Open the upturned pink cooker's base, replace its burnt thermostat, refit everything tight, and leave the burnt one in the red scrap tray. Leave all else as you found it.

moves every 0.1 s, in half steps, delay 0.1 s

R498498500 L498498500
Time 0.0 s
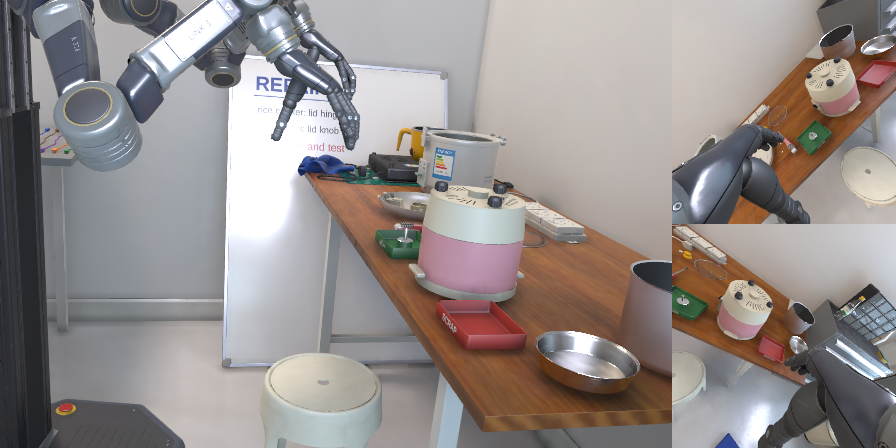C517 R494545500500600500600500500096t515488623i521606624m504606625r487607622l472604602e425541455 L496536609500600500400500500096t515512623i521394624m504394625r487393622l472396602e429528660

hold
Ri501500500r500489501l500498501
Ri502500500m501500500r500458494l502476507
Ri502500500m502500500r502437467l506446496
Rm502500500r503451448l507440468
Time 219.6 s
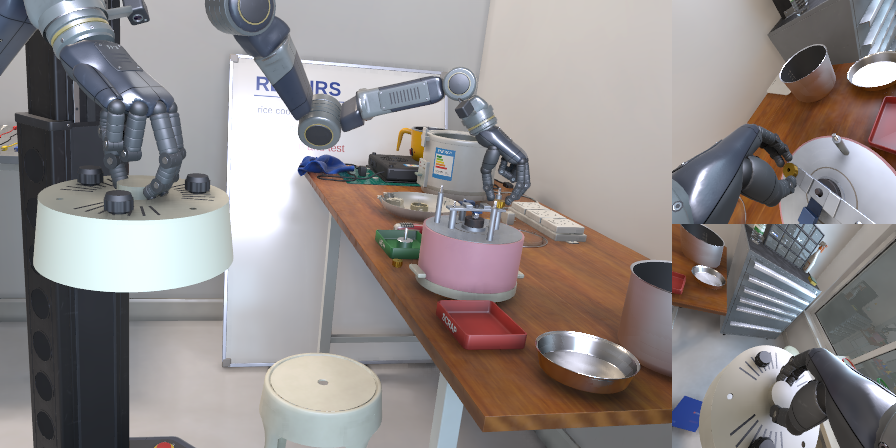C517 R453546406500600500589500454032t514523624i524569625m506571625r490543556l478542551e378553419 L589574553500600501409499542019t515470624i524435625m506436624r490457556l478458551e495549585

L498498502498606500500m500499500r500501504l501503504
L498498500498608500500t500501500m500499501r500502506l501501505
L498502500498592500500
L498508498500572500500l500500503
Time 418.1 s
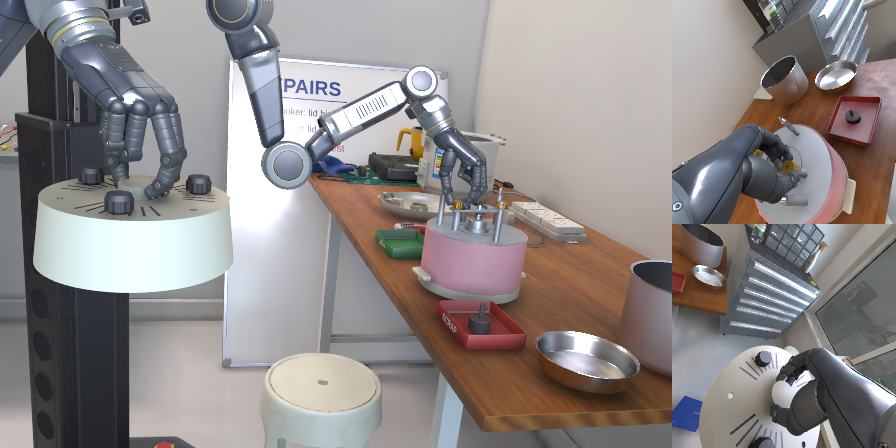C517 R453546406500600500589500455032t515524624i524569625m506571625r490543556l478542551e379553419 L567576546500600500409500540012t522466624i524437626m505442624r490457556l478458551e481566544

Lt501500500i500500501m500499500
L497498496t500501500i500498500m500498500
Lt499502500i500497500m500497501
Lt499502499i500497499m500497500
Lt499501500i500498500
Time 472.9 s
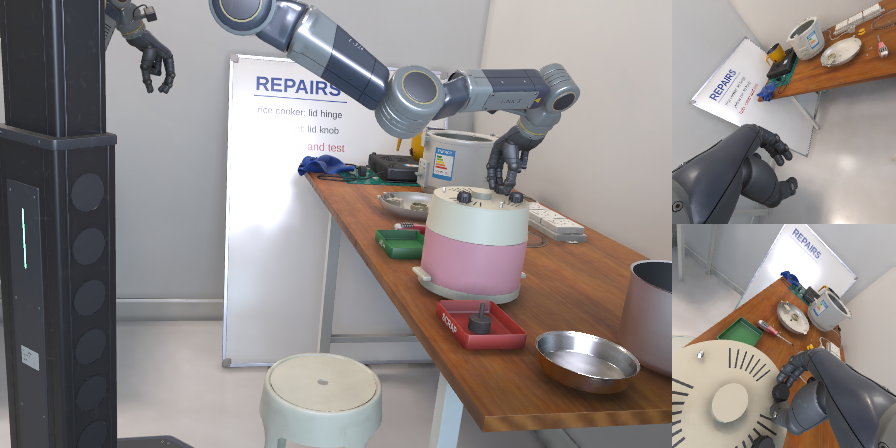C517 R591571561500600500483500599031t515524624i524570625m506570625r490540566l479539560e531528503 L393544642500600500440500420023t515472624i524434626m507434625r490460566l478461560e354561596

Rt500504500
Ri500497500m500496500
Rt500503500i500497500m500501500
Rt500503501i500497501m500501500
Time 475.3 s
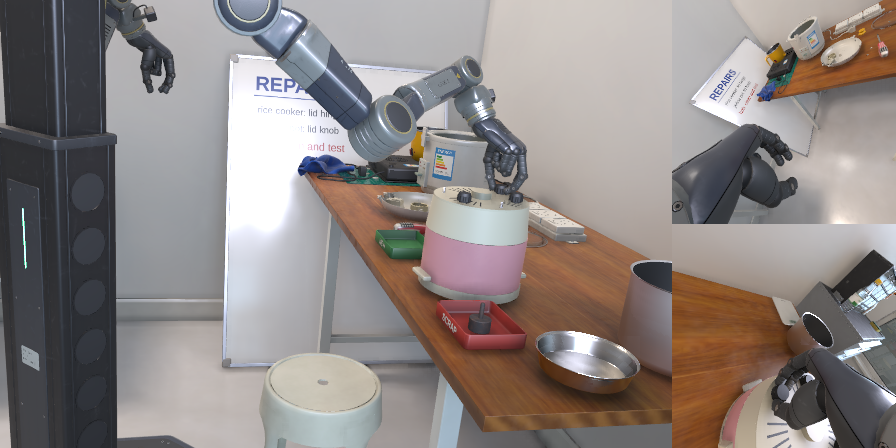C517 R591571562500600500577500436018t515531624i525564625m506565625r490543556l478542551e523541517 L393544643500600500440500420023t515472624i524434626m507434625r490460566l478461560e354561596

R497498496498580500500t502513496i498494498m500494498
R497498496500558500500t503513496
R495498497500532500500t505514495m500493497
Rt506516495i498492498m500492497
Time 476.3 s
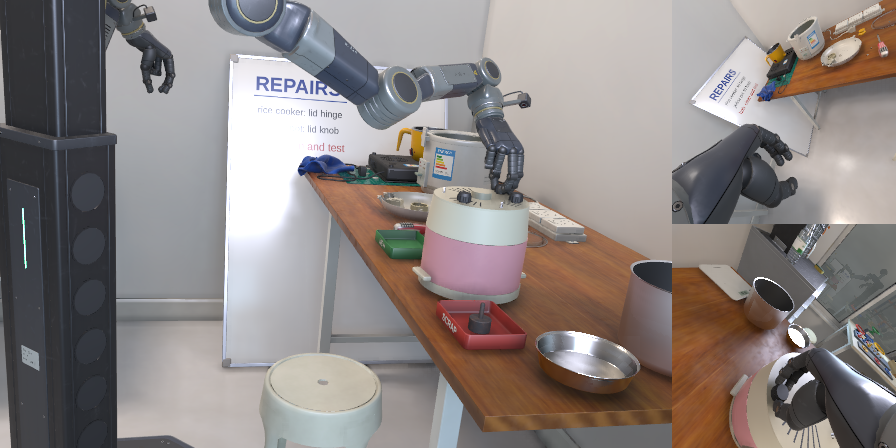C517 R591571562500600499533499406019t513530624i524565625m506564625r490543556l478542551e526530534 L393544643500600500440500420023t515472624i524434626m507434625r490460566l478461560e354561596

Rt500497500i500504500m500504500
Rt500496500i500504500m500505500
Rt502494500i500504500m500504500r500498504l501498503
Rm500503500l500499503
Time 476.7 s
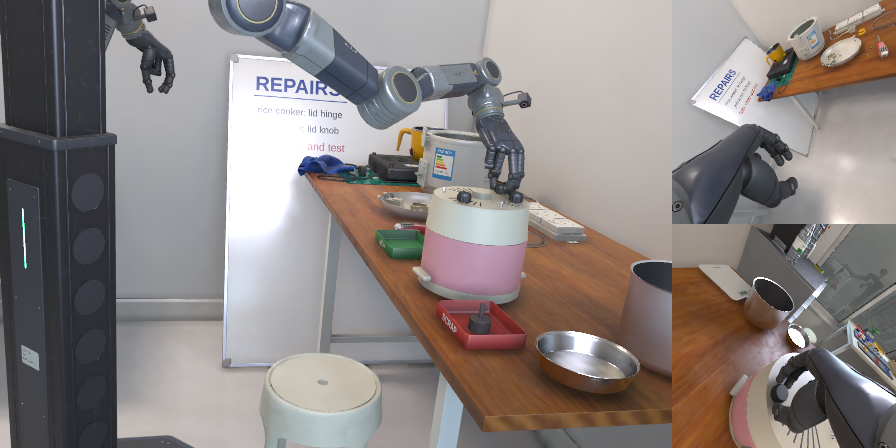C517 R591571562500600499533500406028t512526624i524569625m507569625r490543556l478542551e526530534 L393544642500600500440500420023t515472624i524434626m507434625r490460566l478461560e354561596

R498498498r500498507l500498505
Rr500500504l500499503
R498496498r500500504
R498490498r500500502l501500502
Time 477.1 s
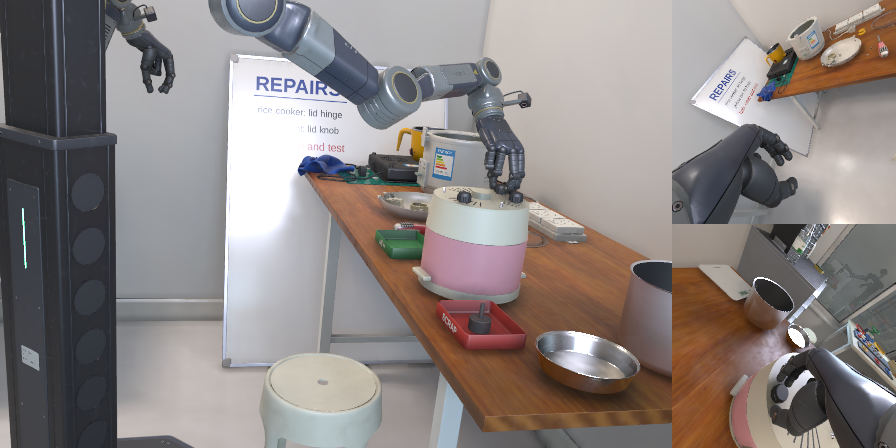C517 R591571562500600500533500406033t514523624i524571625m507571625r490541563l478540556e526530534 L393544642500600500440500420023t515472624i524434626m507434625r490460566l478461560e354561596

R497482496500498500500r500500502
R500470490500482500500r500500502e508504472
R501464484500460500500l500500502
R502476473500432500500r500499501
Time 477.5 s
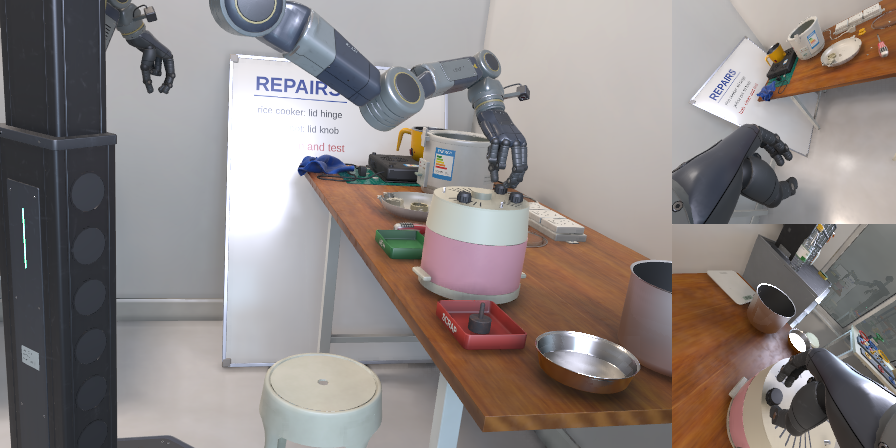C517 R591566561500600499542499409034t514523624i524571625m507571625r490541565l479540558e527530532 L393544643500600500440500420023t515472624i524434626m507434625r490460566l478461560e354561596

R503490465500410500500
R502498463500402500500e475554391
R502498463500400500500e472542395
R503498465500400502500e467532404
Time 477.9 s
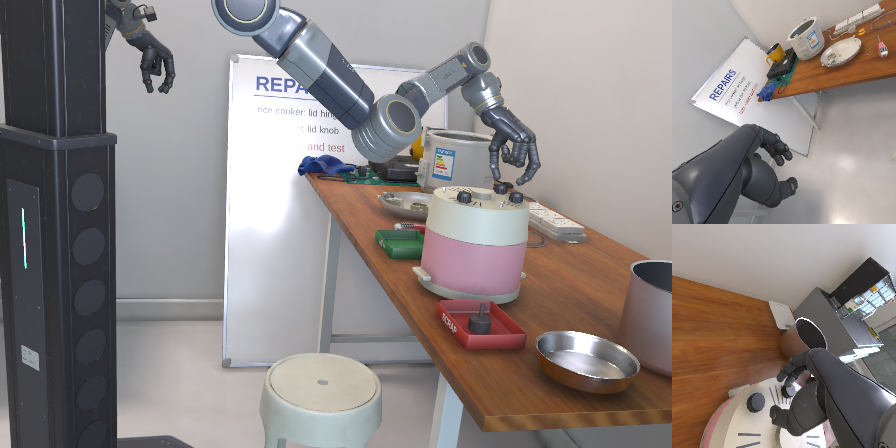C517 R592564554500600499589499455034t514523624i524571625m507571625r490540566l478539560e524541511 L393544642500600500440500420023t515472624i524434626m507434625r490460566l478461560e354561596

R503498465500400502500e467522416
R505498467502406500500e471512430
R503500469502418500500e480504447
R503500477500442500500e491498467
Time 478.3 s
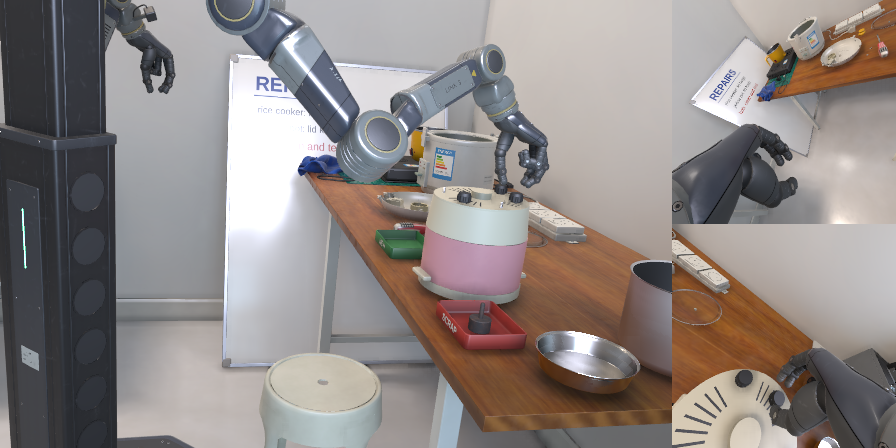C517 R593564547500600500597500525034t514523624i524571625m507571625r490540566l478539560e517546493 L393544642500600500440500420023t515472624i524434626m507434625r490460566l478461560e354561596

R502502488500466498500e495498483
R499502494500484500500
hold
hold
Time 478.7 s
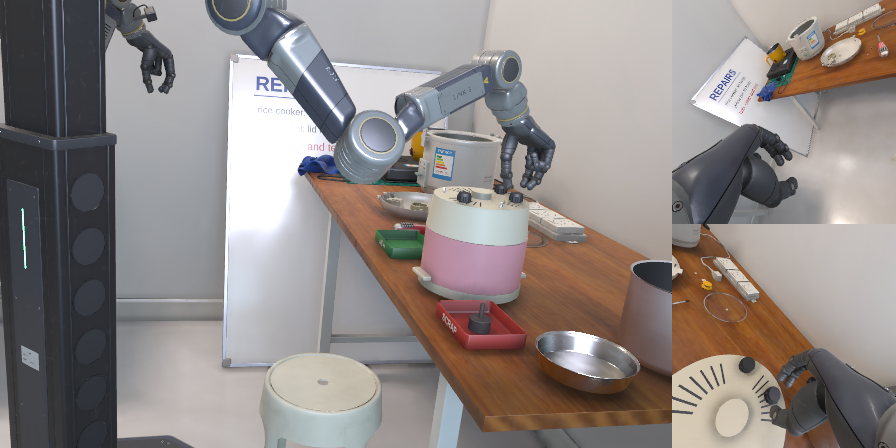C517 R594565545500600499589500546034t514523624i524571625m507571625r490540566l478539560e516545488 L393544642500600500440500420023t515472624i524434626m507434625r490460566l478461560e354561596

hold
R498500498
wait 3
R498504500
R498512500
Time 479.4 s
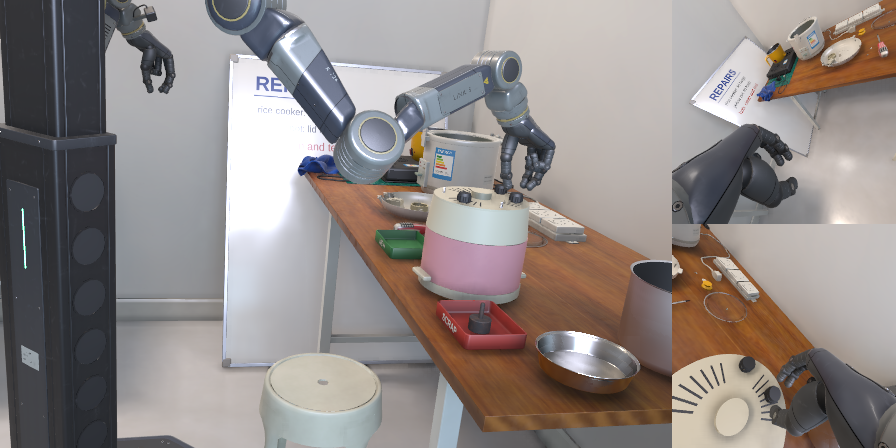C517 R594565545500600499589500546034t514523624i524571625m507571625r490540566l478539560e516545488 L393544642500600500440500420023t515472624i524434626m507434625r490460566l478461560e354561596

R498520500
R498524500
R496520501
R498510498
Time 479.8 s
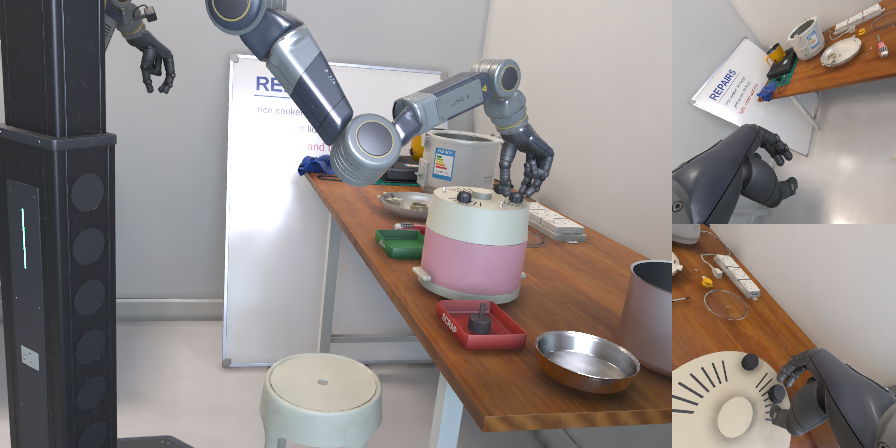C517 R594569545500600499589501546034t514523624i524571625m507571625r490540566l478539560e514547488 L393544642500600500440500420023t515472624i524434626m507434625r490460566l478461560e354561596

R498504498
hold
hold
hold
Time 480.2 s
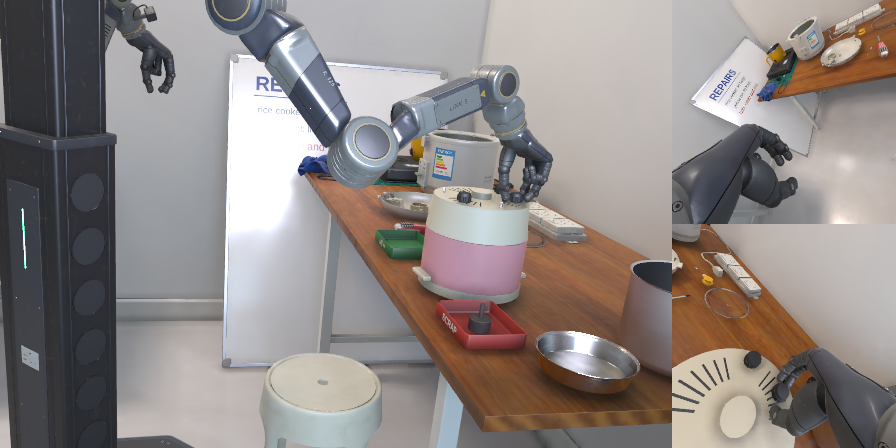C517 R594571545500600499589500546034t514523624i524571625m507571625r490540566l478539560e513548488 L393544642500600500440500420023t515472624i524434626m507434625r490460566l478461560e354561596

hold
hold
R498496498
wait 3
Rt501504500i500495500m500496500
hold
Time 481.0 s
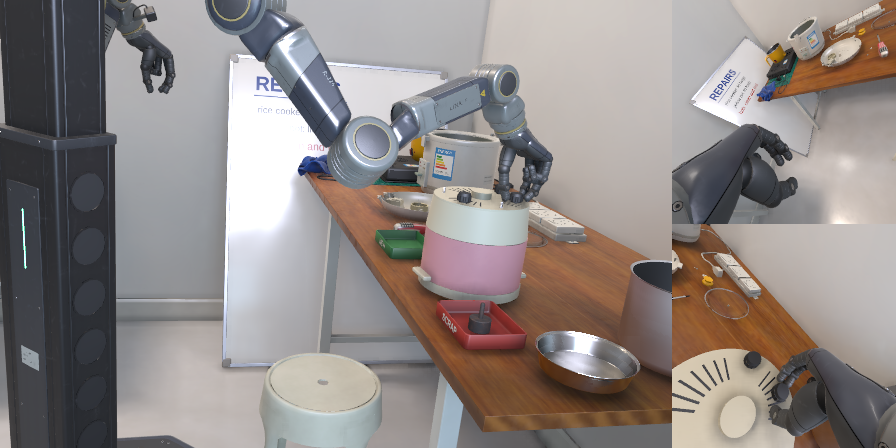C517 R594571545500600499589500546033t514523624i524571625m507571625r490540566l478539560e514548488 L393544642500600500440500420023t515472624i524434626m507434625r490460566l478461560e354561596

Ri500495500m500496501
Rt500503501i500495500m500496501
Rm500495500
Rt500503500
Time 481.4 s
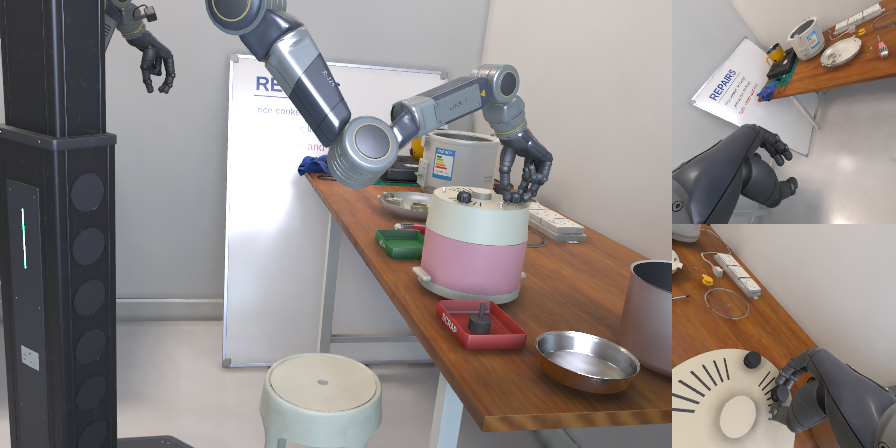C517 R594571545500600499589500546023t515527624i524564625m507565626r490540566l478539560e514548488 L393544642500600500440500420023t515472624i524434626m507434625r490460566l478461560e354561596

Rt500504499i499498499
Rt501511497i499495498m500496498r500501498l501500498
Rt502517495i498492498m499493497r500500497
Rt502518494i499491497m499492496r500500497l501500497
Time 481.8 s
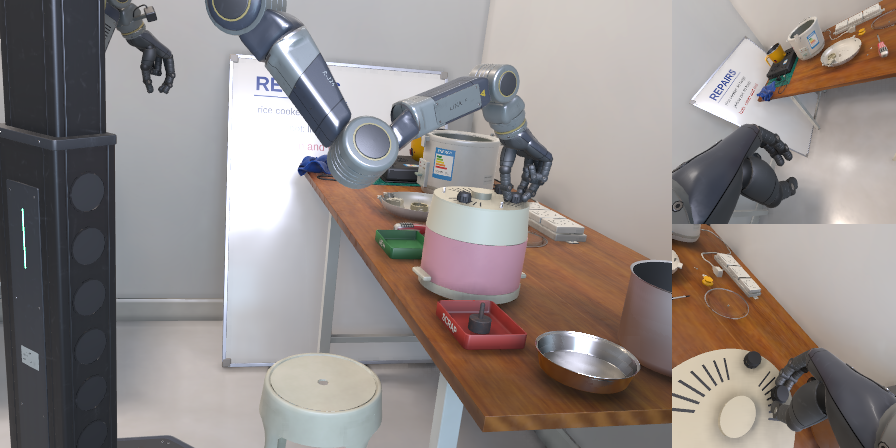C517 R594571545500600499589500546020t515528624i524563625m507563625r490540565l479539559e514548488 L393544642500600500440500420023t515472624i524434626m507434625r490460566l478461560e354561596

R498494500i499490498m499491497r500500497
R498488500i499489497r500500497l500500498
R498474498502494498500t501517495m500492497r500500497l500500498
R495460495502486498500r500500497l500500498
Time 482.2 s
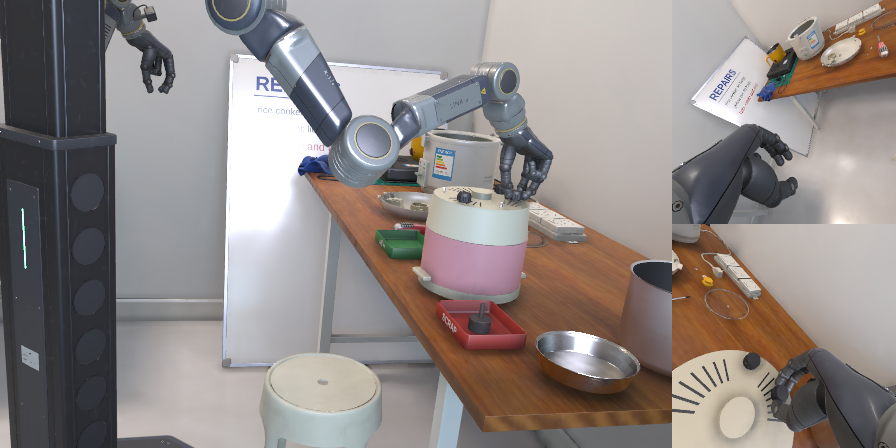C517 R594569545500600500588500547018t515529624i525563626m506562625r490540561l479540556e514547488 L393544642500600500440500420023t515472624i524434626m507434625r490460566l478461560e354561596

R490460487500466500500
R484476478500436502500t501515496i498492497m500494497r500501497l500501498
R480492473500414502500t501512497i498493498m500495498l500501498
R479498471500406500500t501514496i498492497m500494498l500501498
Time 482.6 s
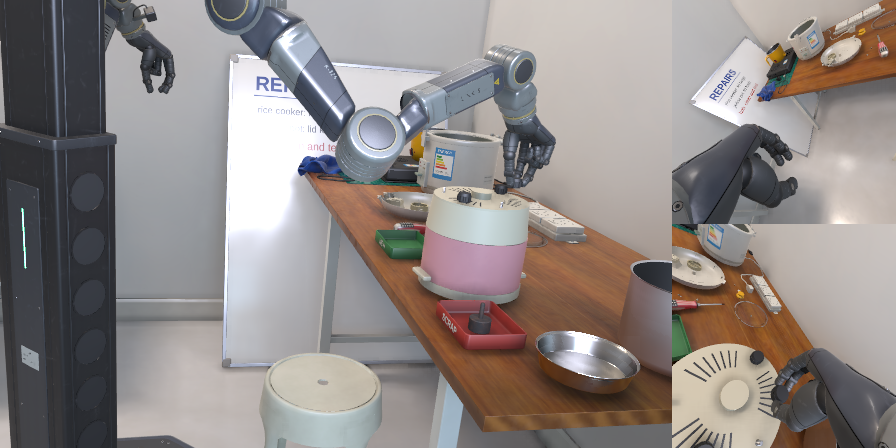C517 R591563542500600500567500574019t515529624i524563625m506562625r490541558l479540553e516544485 L393544642500600500440500420023t515472624i524434626m507434625r490460566l478461560e354561596

R480498473500406500500t501516495i498491497r499501499e529458489
R480498473500406500500t502518495i498490497m500493497l500501499e536450498
R478498473502406500500r500501499e540448512
R478498473502406500500r500502499e544444523
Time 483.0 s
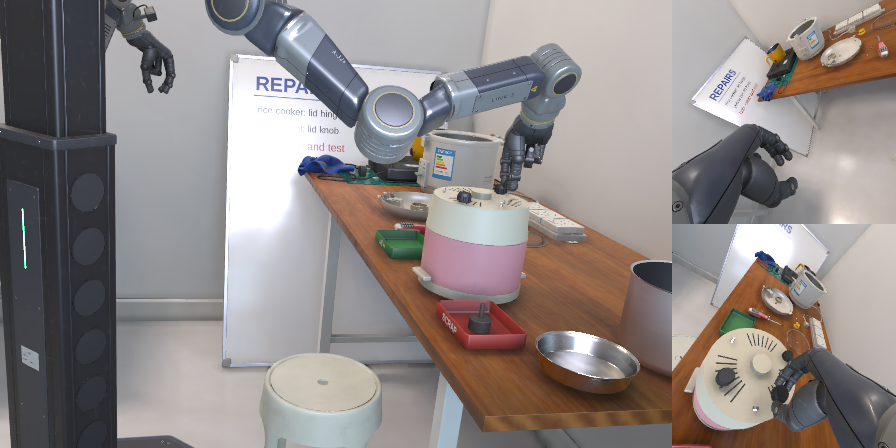C517 R587563536500600499502501600019t515529624i523563625m506563625r490541557l478541551e522536483 L393544642500600500440500420023t515472624i524434626m507434625r490460566l478461560e354561596

R480502475500414500500e541444530
R482510478500424500500
R487514484500446500500t501514496i499491497m500494498
R493512491500476500500t501513496i499492497m500495498
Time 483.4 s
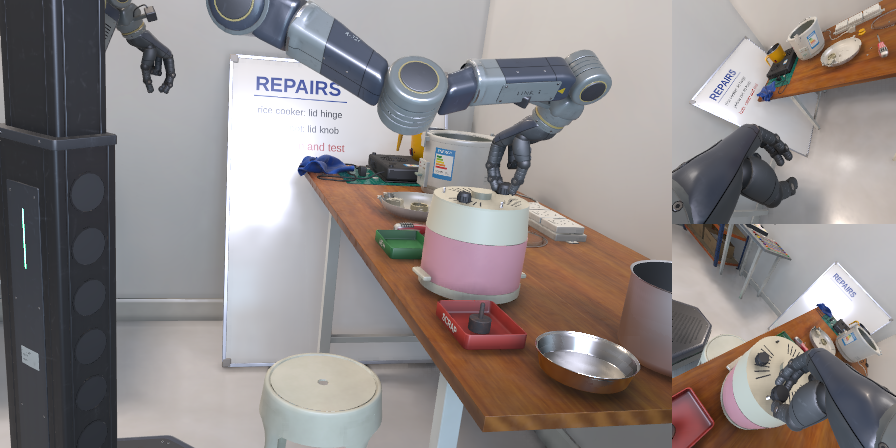C517 R584565531500600500445500583019t515529624i523563625m506563625r490543556l478542551e530524489 L393544642500600500440500420023t515472624i524434626m507434625r490460566l478461560e354561596

R495508497500494498500t500512497i499492498
Ri499493498
R498500498t501512497
R498500500
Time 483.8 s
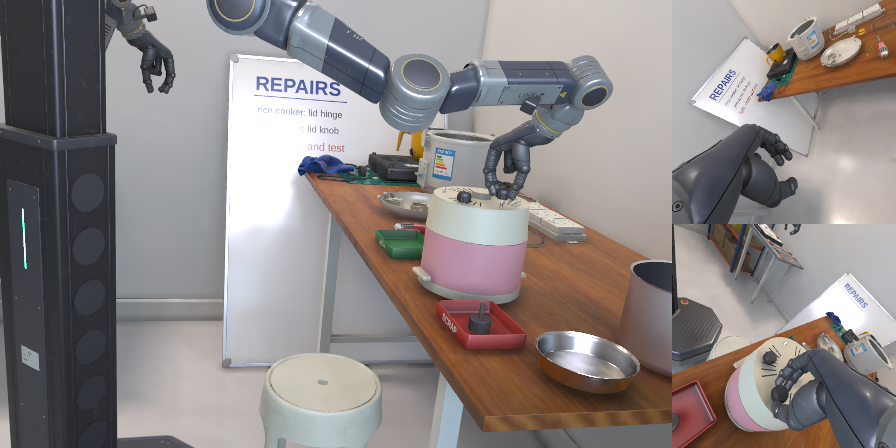C517 R583566530500600500440500580019t514529624i524563625m506563625r490543556l478542551e531524490 L393544642500600500440500420023t515472624i524434626m507434625r490460566l478461560e354561596

R498500500
hold
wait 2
R498500500
R498502502
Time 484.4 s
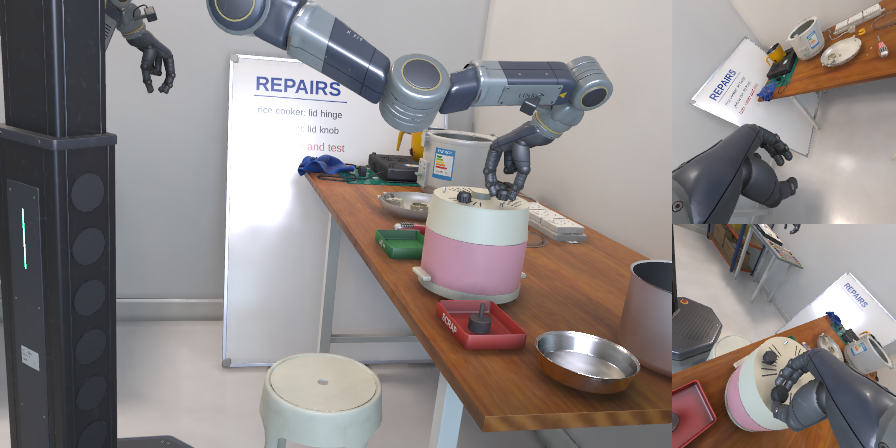C517 R583567530500600500440500580019t514529624i524563625m506563625r490543556l478542551e531524490 L393544642500600500440500420023t515472624i524434626m507434625r490460566l478461560e354561596

R498504502
R496506501
R496506501
hold
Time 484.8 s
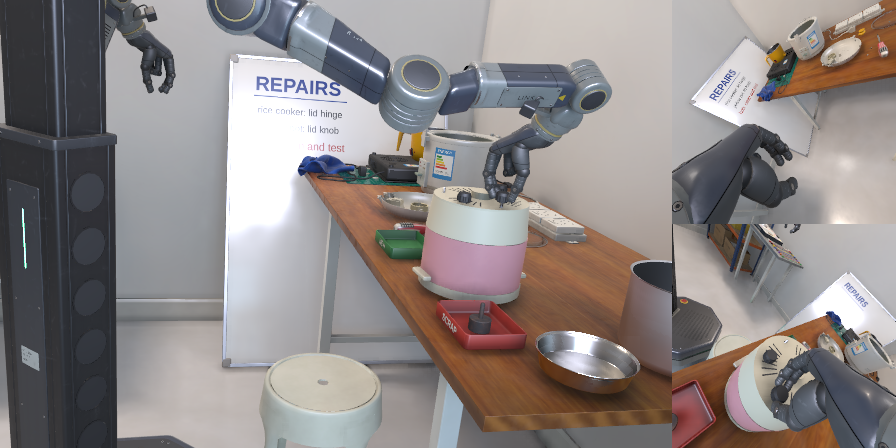C517 R583568531500600500440500580019t514529624i524563625m506563625r490543556l478542551e531524491 L393544642500600500440500420023t515472624i524434626m507434625r490460566l478461560e354561596

R498500498
R498500498
hold
hold
hold
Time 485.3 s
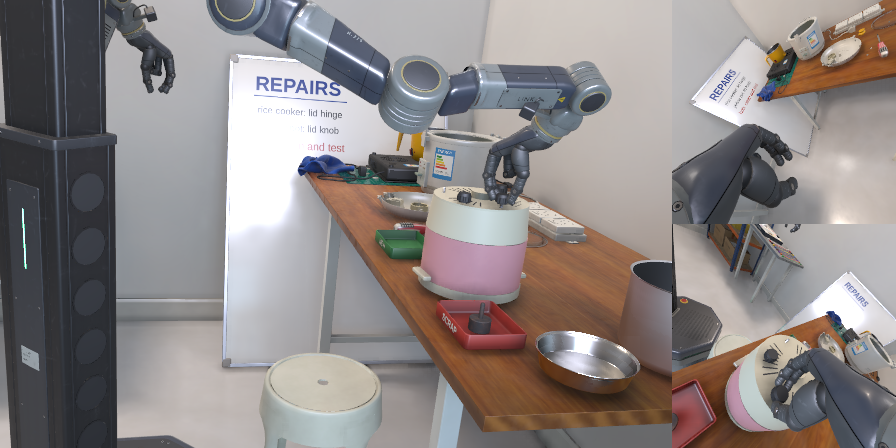C517 R584569531500600500440500580019t515529624i524563625m506563625r490543556l478542551e531524491 L393544642500600500440500420023t515472624i524434626m507434625r490460566l478461560e354561596

R496502501
R498504500
R498504498
R498502498
R498500498500500500500
